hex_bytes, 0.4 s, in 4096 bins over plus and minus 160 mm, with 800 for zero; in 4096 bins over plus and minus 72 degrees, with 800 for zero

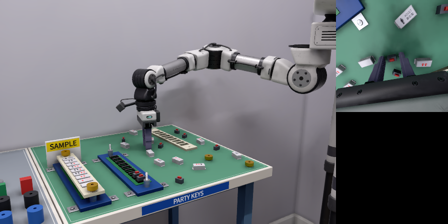R -73 347 1034, 2 100 -2, -25 2 97, 33. Base. Camera 1186, 0 22 98, 100 1 0

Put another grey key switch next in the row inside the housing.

7FE800805800800800C5F800800800
